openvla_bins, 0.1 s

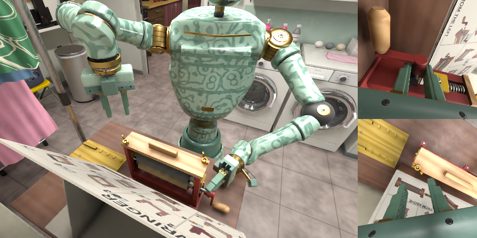R -166 -22 500, -1 77 64, 97 -15 20, 36. L 95 225 577, -71 47 -52, -1 -74 -67, 22. Base. Camera 619, 1 -77 -64

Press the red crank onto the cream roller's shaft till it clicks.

128 128 128 128 128 128 83 129 129 127 128 127 128 0 128 128 128
